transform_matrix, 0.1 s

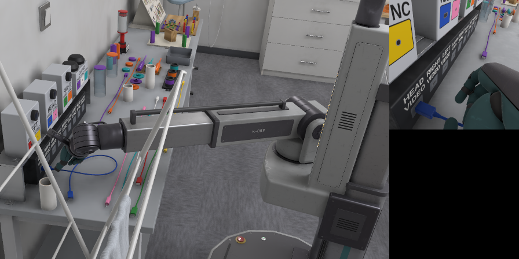R 742 394 59, 47 16 -87, 26 -96 -3, 9, tips 17 28 104, 17 68 105, 6 36 86, -9 32 79, -18 32 70. Base. Camera 61 1417 874, 22 -85 -48, -95 -30 10
matrix: 0.842 0.261 0.471 0.742 0.211 -0.965 0.157 0.394 0.496 -0.032 -0.868 0.059; gripper: 0.009; thumb: 0.017 0.028 0.104; index: 0.017 0.068 0.105; middle: 0.006 0.036 0.086; ring: -0.009 0.032 0.079; little: -0.018 0.032 0.070
base: 0.000 0.000 0.000

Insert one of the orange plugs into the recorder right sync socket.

matrix: 0.816 0.357 0.454 0.736 0.295 -0.934 0.203 0.360 0.497 -0.032 -0.867 0.075; ring: -0.009 0.032 0.078; little: -0.018 0.032 0.071
